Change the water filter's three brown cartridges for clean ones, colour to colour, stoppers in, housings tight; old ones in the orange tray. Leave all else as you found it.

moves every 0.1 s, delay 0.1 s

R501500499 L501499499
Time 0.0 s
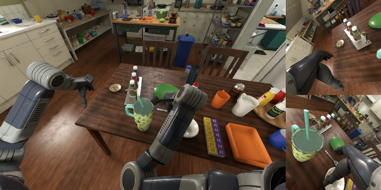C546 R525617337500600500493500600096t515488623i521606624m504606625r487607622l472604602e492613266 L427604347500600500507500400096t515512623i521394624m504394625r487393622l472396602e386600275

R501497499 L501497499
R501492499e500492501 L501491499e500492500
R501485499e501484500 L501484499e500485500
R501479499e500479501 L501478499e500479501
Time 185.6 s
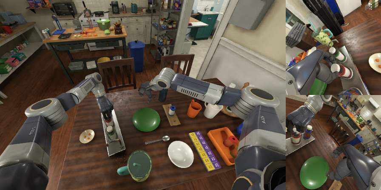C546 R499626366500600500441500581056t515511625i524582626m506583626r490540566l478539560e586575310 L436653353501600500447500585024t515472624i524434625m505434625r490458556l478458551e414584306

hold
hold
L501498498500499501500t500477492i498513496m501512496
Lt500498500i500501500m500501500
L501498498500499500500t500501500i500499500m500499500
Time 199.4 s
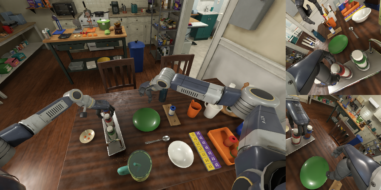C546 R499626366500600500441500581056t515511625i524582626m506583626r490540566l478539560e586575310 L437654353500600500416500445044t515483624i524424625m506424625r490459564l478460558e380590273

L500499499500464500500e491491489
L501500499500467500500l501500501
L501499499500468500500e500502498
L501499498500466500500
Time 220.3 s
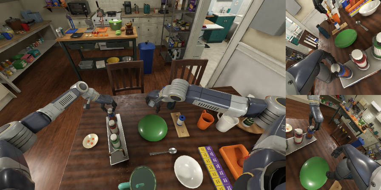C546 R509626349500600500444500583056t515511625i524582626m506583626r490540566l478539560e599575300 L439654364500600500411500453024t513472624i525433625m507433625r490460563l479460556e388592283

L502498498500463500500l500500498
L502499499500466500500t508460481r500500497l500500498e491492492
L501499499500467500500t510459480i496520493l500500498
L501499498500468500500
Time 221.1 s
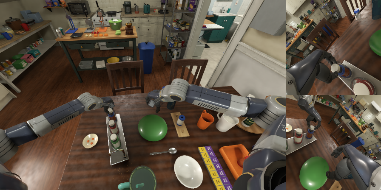C546 R509626349500600500444500583056t515511625i524582626m506583626r490540566l478539560e599575300 L439654363501600500497500400024t512472624i525434625m508432625r490459557l478459552e385592279

L501499499500452501500e529517524
L501499499500447501500
L501499500499443501500m501521490r499499499e546512535
L501499500499442501500
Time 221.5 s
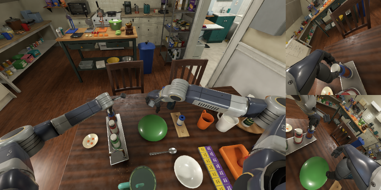C546 R509626349500600500444500583056t515511625i524582626m506583626r490540566l478539560e598575300 L439654364501600500569499427023t517473624i523433625m503435624r490458556l478458551e399599290

L501499500500442501500i498523491m502519491e552503532
L501499500500443501500
L501498500499444501500
L500499500499446500500e549487523
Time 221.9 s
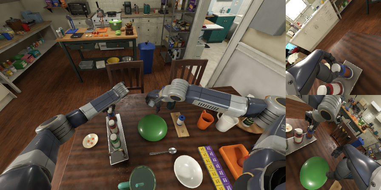C546 R509626349500600500444500583056t515511625i524582626m506583626r490540566l478539560e598575301 L439654364500600500600500505024t516473624i526434625m507434625r490458556l478458551e420600302

L500499499499457500500
L501499499500478501500
hold
L500499498
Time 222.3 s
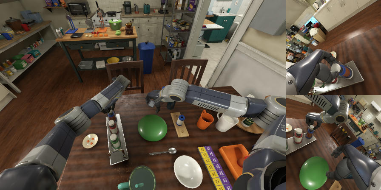C546 R509627349500600500444500583056t515511625i524582626m506583626r490540566l478539560e598575300 L439654364500600500590500543024t516473624i526434625m507434625r490458556l478458551e430596306

hold
hold
L500499499t503475492i496512496m499512495
L500498499500501500500t500498500i500501500m500501500
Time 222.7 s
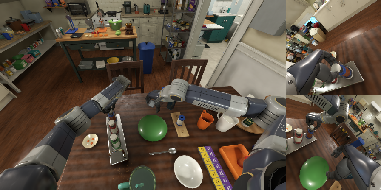C546 R509627349500600500444500583056t515511625i524582626m506583626r490540566l478539560e598575300 L439654364500600500590500543024t516473624i526434625m507434625r490458556l478458551e430596306

L500498499500502500500t500501500i500499500m500499500
L500499499500505500500t501502500i501498500m500498500
L500499499500523500500t501503500i500497500m500497500
L499499499500542500500t500507500i500494500m500494500r500501502l500501501
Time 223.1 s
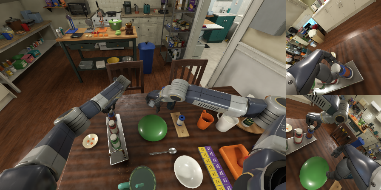C546 R509627349500600500444500583056t515511625i524582626m506583626r490540566l478539560e598575300 L439653364500600500596500527030t516475624i526430625m507430626r490458556l478458551e426598304

L499499498500552500500t499509500i499491500m500490499r500501504l501502503e456507482
L499500498499555500500t499506500i498495500m500493499l501502506
L500500498499556500500m500498500r500501506l500500504e453499475
L501499498500557500500l500500502
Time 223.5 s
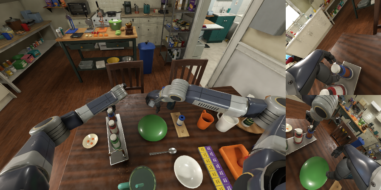C546 R509626349500600500444500583056t515511625i524582626m506583626r490540566l478539560e598575300 L439653364500600499585500448045t515483624i524423625m507422625r490459561l478460556e406600295

L500499498500557500500r500501505l500500502e454492469
L500500499500556499500t500499500r500500502
L500499499500552499500r500500502e467485474
L500498499500547499500l501500501e473476483
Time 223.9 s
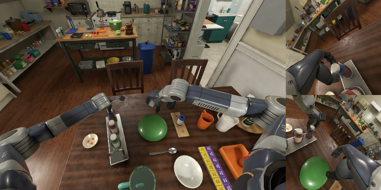C546 R509626349500600500444500583056t515511625i524582626m506583626r490540566l478539560e598575300 L439654363499600499517499402044t515483624i524424625m507423625r490460565l478460558e388595281

L500499500500542499500e481473492
L500498501500537499500
L500498501500533499500l500501501
L499498501501531499500
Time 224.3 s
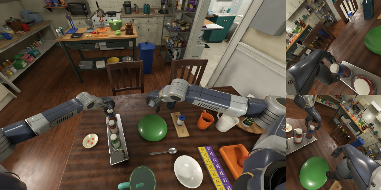C546 R509626349500600500444500583056t515511625i524582626m506583626r490540566l478539560e598575300 L439654363499600499460499408044t515483624i524424625m507423625r490460566l479460559e382586279

L499498500501531500500
L500498500501532500500
L501499499500533499500
L501499499500535500500
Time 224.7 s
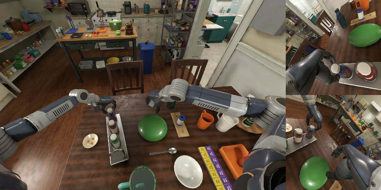C546 R509626349500600500444500583056t515511625i524582626m506583626r490540566l478539560e598575300 L439653364500600500422500437044t515483624i524424625m507423625r490460566l478461559e385590280

L501499499500542500500
L501500499500548500500
L501500499501548500500
L500499499501546501500
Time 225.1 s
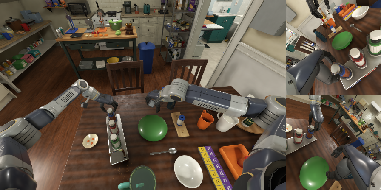C546 R509626349500600500444500583056t515511625i524582626m506583626r490540566l478539560e598575300 L439653364500600500400500500044t515483624i524424625m507423625r490460566l478461559e397591293

L500499498500537501500
L500498498500520500500
hold
hold
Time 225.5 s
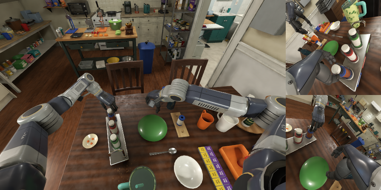C546 R509626349500600500444500583056t515511625i524582626m506583626r490540566l478539560e598575300 L439653363501600500406501535044t515483624i524424625m507423625r490460566l478461559e408587302

hold
hold
Lt500498500i500502500m500503500
L501500499500499500500t500489500i500511500m500511500
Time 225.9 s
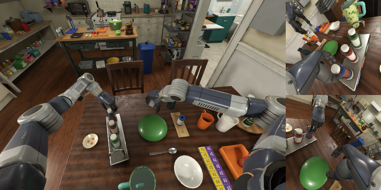C546 R509626349500600500444500583056t515511625i524582626m506583626r490540566l478539560e598575300 L439653364500600500406500534043t515482624i524424625m507424625r490460566l478461559e409587302

L501500499500498500500t500488500i500512500m500512500
L500499498500495500500t500489500i500512500m500512500e495498498
L500499498500480500500t500497499i499500499m499501499e476503485
L500500498500465501500t502480494i498506497m499507496r500500498l501499499
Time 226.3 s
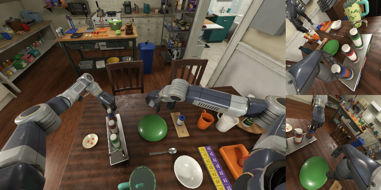C546 R509626349500600500444500583056t515511625i524582626m506583626r490540566l478539560e598575300 L439653364500600500402500520027t514476625i524434626m507434626r490460566l478461559e403588299

L499500498500457500500t505464485i497514494m499514492r500500497l501499497
L500499498501453499500t506459481i497519493m499519491e464509462
L501498498501452500500r500500497l501500498
L501498498500458500500t507460480i497522492m499521490r500500497l500500498
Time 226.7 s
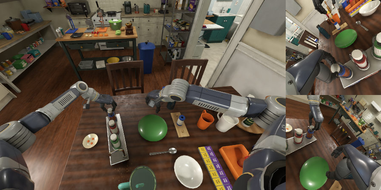C546 R509626349500600500444500583056t515511625i524582626m506583626r490540566l478539560e599575300 L439654364499600500412499453024t514472624i523433625m505433625r490460563l479460556e388591283

L501498499500464499500t507460481l500500498
L501498499500466500500r500500497l500500498
L501498499500467500500l500499498
L501499499500468500500r500499497l500499498
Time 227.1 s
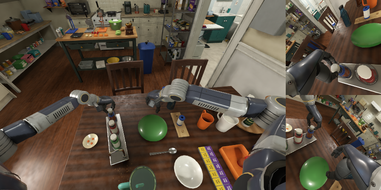C546 R509627349500600500444500583056t515511625i524582626m506583626r490540566l478539560e598575300 L439654363500600500447500415024t514472624i523433625m504434625r490460560l478460554e382588278

L501499499500468501500
L501499499500467501500i498523492r500499498l500499498
L501499499500461500500
L501498499500456500500
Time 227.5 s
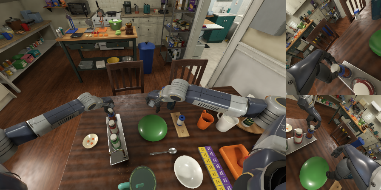C546 R509626349500600500444500583056t515511625i524582626m506583626r490540566l478539560e599575300 L439653363501600500497500400024t513472624i524434625m504434625r490459557l478458551e385592279

L501498499500451501500r500499499e529518524
L501498499499446501500
L500498499499443501500e544511535
L500498499499442501500r500499499
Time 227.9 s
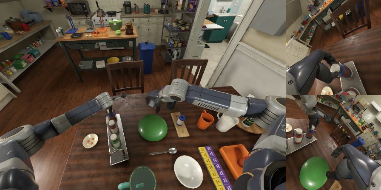C546 R509626349500600500444500583056t515511625i524582626m506583626r490540566l478539560e598575300 L439653364501600500569499427023t514472624i525434625m504434625r490458556l478458551e399598290

L500498499499442501500e552502532
L500498499499443501500
L500498498499444501500
L500498498499446501500e549489522
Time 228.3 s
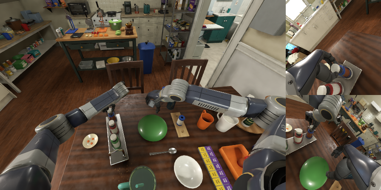C546 R509627349500600500444500583056t515511625i524582626m506583626r490540566l478539560e598575300 L439653364501600501600499505023t513473624i525434625m504434625r490457556l478458551e420600302

L500498497499457500500
L501498497499478500500
hold
hold
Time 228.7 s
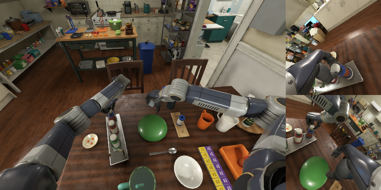C546 R509626349500600500444500583056t515511625i524582626m506583626r490540566l478539560e598575300 L439653364500600500590500543023t514472624i525434625m504434625r490457556l478458551e430596306

hold
L500498497500501500500t504476492i497513496m501512496
L500498498t500498500i500501500m500501500
L500498498500502500500t499501500i500499500m500498500
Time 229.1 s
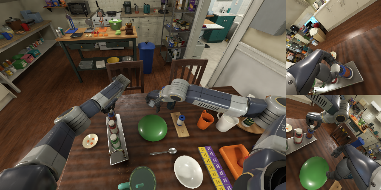C546 R509626349500600500444500583056t515511625i524582626m506583626r490540566l478539560e598575300 L439653364500600500591500542025t514474624i524433625m505434625r490457556l478458551e430596306

L500498498500506500500t499502500i500498500m499497500
L500499498500523500500t500503499i500497499m499497499
L499499499500541500500t500508500i500494500m500494500r500501502l500501501e466508487
L499500499500551500500t501508500i499490500m501492500r500501504l501502503
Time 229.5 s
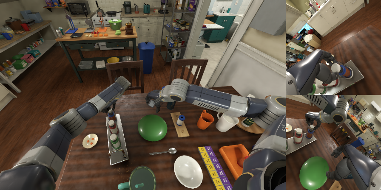C546 R509626349500600500444500583056t515511625i524582626m506583626r490540566l478539560e598575300 L439652364500600500600500509034t514478624i525429625m504429625r490458556l478459551e421598303

L499500498500555500500i499494500m502495500r500503505l501502505e454503478
L500500498500557500500t501502500i499498500r500501506l500501503
L501500498500557500500m501499500l500500502e453496472
L501499499500556500500r500499503l500500502
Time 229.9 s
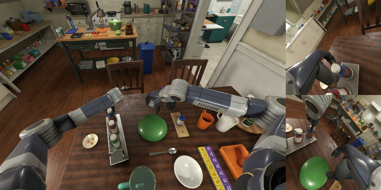C546 R509626349500600500444500583056t515511625i524582626m506583626r490540566l478539560e598575300 L439653364499600500572500430044t515483624i524423625m506424625r490460563l478461555e400599291

L500499499499556499500r500500502e459488469
L500499499500552499500r500500502
L500498499501547499500l500500502e473477482
L500498499500543499500r500500501
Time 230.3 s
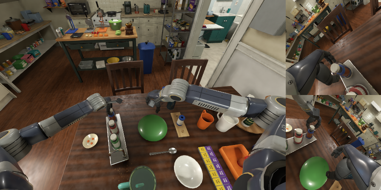C546 R509626349500600500444500583056t515511625i524582626m506583626r490540566l478539560e598575300 L440653363499600500500500400045t515483624i524423625m506424625r490459565l478461558e385592280

L499498500500537500500e488476497
L499498501500532499500l501500501
L499498502500531499500
L499498501501531500500
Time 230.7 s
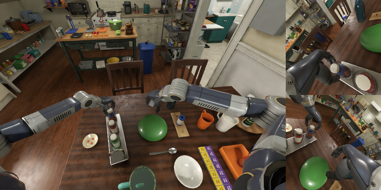C546 R509626349500600500444500583056t515511625i524582626m506583626r490540566l478539560e598575300 L439653363500600499450499414045t515483624i524423625m506424625r490460566l479461559e382585279

L501499500501532500500
L501499499500533499500
L501499499500535500500
L501499499500542500500
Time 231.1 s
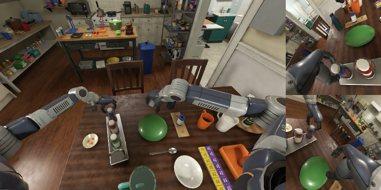C546 R509626349500600500444500583056t515511625i524582626m506583626r490540566l478539560e598575300 L439653364500600500414500448045t515483624i524423625m506424625r490460566l479461559e386590282

L501500499500548500500
L501499499501549500500
L500499499501546500500
L500499498500537500500
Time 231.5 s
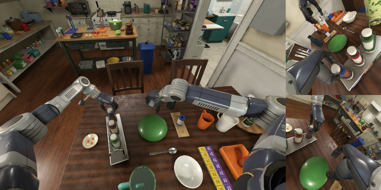C546 R509626349500600500444500583056t515511625i524582626m506583626r490540566l478539560e598575300 L439653364500600500402500517045t515483624i524423625m506424625r490460566l479461559e402589298

L500498498500520500500
L499499498500506501500
hold
hold
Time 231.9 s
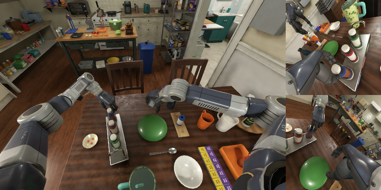C546 R509626349500600500444500583056t515511625i524582626m506583626r490540566l478539560e598575300 L439653364501600500406500535045t515483624i524423625m506424625r490460566l479461559e408587302

hold
L500499499500499500500t500498500i500503500m500502500
L501499499500498500500t500489500i500511500m500510500
Lt500488500i500512500m500511500
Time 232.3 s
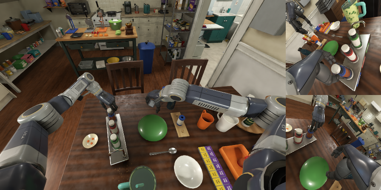C546 R509626349500600500444500583056t515511625i524582626m506583626r490540566l478539560e598575300 L439653364500600500406500533038t515480624i524427626m506427625r490460566l479461559e408587302

L500500498500495500500t500489500i500513500m500511500e496498498
L500500498500480500500t500503500i500506500m500505500e476502484
L500500498500464501500t501493498i499505498m500502499
L499500498500455500500t504474492i498511496m500509496r500500498l500500498
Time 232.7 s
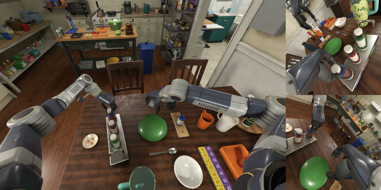C546 R509626349500600500444500583056t515511625i524582626m506583626r490540566l478539560e598575300 L439653364499600500400499505027t514478625i524436626m506435625r490460566l479461559e398589295

L498500498501451500500t506459483i497517493m500516492r500500497e463510461
L499499499501452500500t508456480i496521492m499520491l500500497
L500499498501458499500i496523491m499521490r500500497
L500499499501464500500r500500497l501499498e485490486
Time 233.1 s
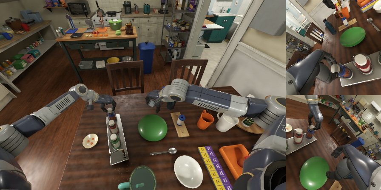C546 R509626349500600500444500583056t515511625i524582626m506583626r490540566l478539560e598575300 L439653364500600500420500439024t513473624i524435625m505434625r491460562l479461556e385591280

L500499499500466500500t508462483i497521492m500520491l501499498e491489494
L501499498500467500500t509458480i495523491m499522490r499500497l500499498
L501499498500468500500l500500498
L501499498499469500500r500499497l500500498
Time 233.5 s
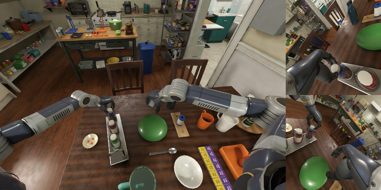C546 R509626349500600500444500583056t515511625i524582626m506583626r490540566l478539560e598575300 L439653364500600500459500409024t513473624i524435626m506434625r490460559l479459554e382587278

L501500498499467501500l500499498
L501500498500461501500
L500499498500456501500i497524490m499522489r499499499l500499498
L500499498500450501500e529517525
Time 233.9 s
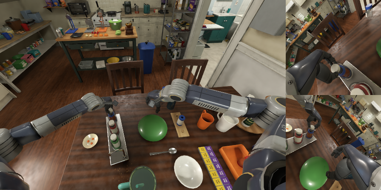C546 R509626349500600500444500583056t515511625i524582626m506583626r490540566l478539560e598575300 L439653364500600500515500401024t514473624i524435626m505434625r490459557l478458552e387594281

L500499499499445501500
L500499499499443501500r500499499e546511535
L500499498500443501500
L500499498500443501500e551503531
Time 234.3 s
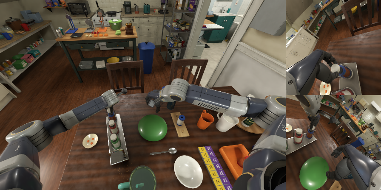C546 R509626349500600500444500583056t515511625i524582626m506583626r490540566l478539560e598575300 L439653364500600501584500446023t514473624i525435626m503436625r490458556l478458551e404599294

L500499498499442500500
L501499498499444500500
L501499498499447500500e549489522
L501499497499460500500
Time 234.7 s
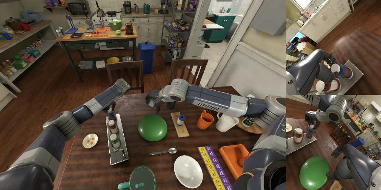C546 R509626349500600500444500583056t515511625i524582626m506583626r490540566l478539560e598575300 L439652364500600500596500527023t515473624i525435626m503436625r490457556l478458551e425597305

L501499497499481500500
L501499497500495500500
hold
hold
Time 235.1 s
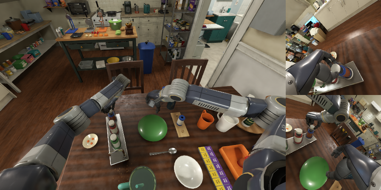C546 R509626349500600500444500583056t515511625i524582626m506583626r490540566l478539560e598575300 L439652364500600500590500543023t516473624i525435626m503436625r490457556l478458551e429596306

L501499498499501500500t502477493i497513496m501510496
L501499498499502500500t499500500i500501500m500500501
Lt500501500i500499500m500498500
L501499498500506500500t500502500i500498500m500498500
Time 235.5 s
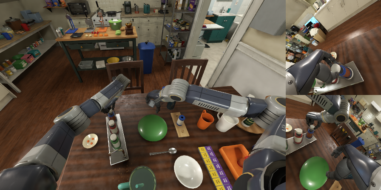C546 R509626349500600500444500583056t515511625i524582626m506583626r490540566l478539560e598575300 L439652364500600500591500542027t516475624i525433626m503434626r490457556l478458551e429595306

L500499499500524500500t500503499i500497499m499497499
L499499499500542499500t499507500i500493500m500492500r500501502l500501501e465508487
L499500498500552499500t499508500i499491499m501488500r500503503l501502505
L499500498500555500500t500505500i499494499m503492500r500502506l500501504e454503478
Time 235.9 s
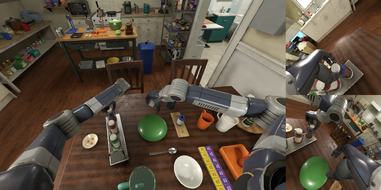C546 R509626349500600500444500583056t515511625i524582626m506583626r490540566l478539560e598575300 L439652364500600500599500488040t515481624i525426626m503426625r490459558l478459552e415599300

L500499499500556500500t500502500i499498500m503498500r500501504l501502504
L500499499500557500500r500500503l500501504e453495472
L501500498500557500500r500500502l501501504
L500499498500556500500r500500502e459488469
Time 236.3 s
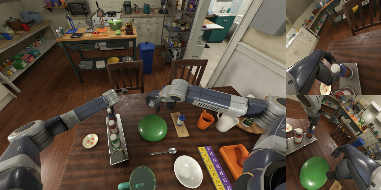C546 R509627349500600500444500583056t515511625i524582626m506583626r490540566l478539560e598575300 L439653364499600499555500416045t515483624i524423626m506424625r490460563l479461558e395597288

L500499499500552499500r500500502
L500499499500547499500r500500502l500500501e474478482
L500499500500542499500r500500502e480471491
L499498501500537499500
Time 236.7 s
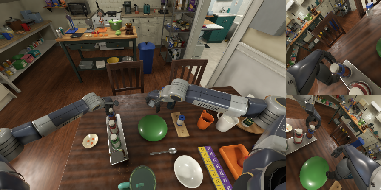C546 R509626349500600500444500583056t515511625i524582626m506583626r490540566l478539560e598575300 L440653363499600499484499401044t515483624i524424626m506424625r490460565l479461559e383588280

L499498501501533499500
L499498501501531500500
L499498500500531500500
L500498500500532499500
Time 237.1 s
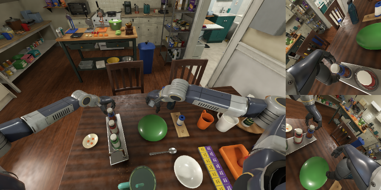C546 R509626349500600500444500583056t515511625i524582626m506583626r490540566l478539560e598575300 L439652364499600500440499420044t515483624i524424626m506424625r490460566l479461560e382585279

L501499499500533499500
L501499499501535500500
L501499500501541500500e526515523
L501500499500546500500
